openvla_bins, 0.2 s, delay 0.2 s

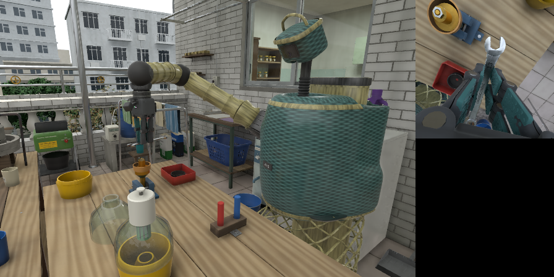R -234 -2 890, 0 97 25, -73 -18 66, 14. Camera 390, 0 -97 -25

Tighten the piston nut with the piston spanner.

139 134 111 129 110 123 0
